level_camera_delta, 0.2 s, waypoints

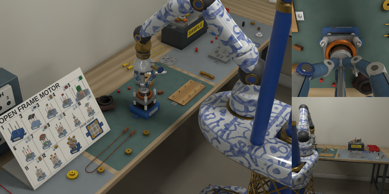R -7 1119 1523, 3 100 -1, -93 2 -37, 8, tips 0 -11 146, 11 6 145, -11 6 146. Base. Camera 1257, 0 61 79, 100 0 0

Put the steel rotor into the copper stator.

R500502500499500500503t497520488i479487485m525483481
